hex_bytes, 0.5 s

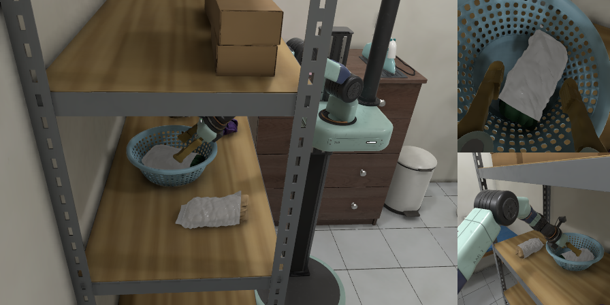R -109 592 963, -69 72 10, 4 -10 99, 76. Camera 673, 2 53 85, 100 -4 0

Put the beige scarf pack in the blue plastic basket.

7DF3B24238EA9487AE000
